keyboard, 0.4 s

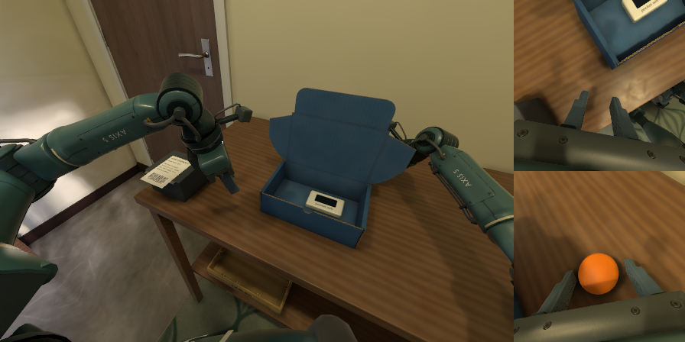R 320 404 507, -39 77 51, 80 0 60, 76. L -58 310 347, 26 95 18, 31 10 -95, 34. Base. Head 18 39. Camera 419, 0 63 78, 100 0 0

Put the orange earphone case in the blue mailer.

R> x7
